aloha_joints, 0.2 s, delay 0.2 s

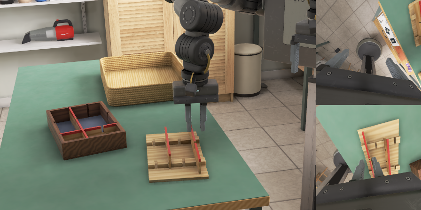R joints 109 14 -116 93 -68 18 -54, 550 -136 947, 0 0 -100, 67 -74 0, 24. L joints 127 18 -96 129 -71 31 -156, 372 106 1087, 0 0 -100, 0 -100 0, 110. Torso joints 706. Base. Camera 1557 596 1511, -71 -60 -37, -63 77 -4
[2.214, 0.320, -1.668, 2.254, -1.246, 0.536, -2.718, 1.00, 1.911, 0.252, -2.028, 1.625, -1.189, 0.308, -0.951, 0.22, 0.706, 0.000, 0.000, 0.000]

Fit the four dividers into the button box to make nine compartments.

[2.213, 0.319, -1.669, 2.252, -1.247, 0.536, -2.719, 1.00, 1.876, 0.260, -2.036, 1.630, -1.166, 0.268, -0.948, 0.22, 0.706, 0.000, 0.000, 0.000]
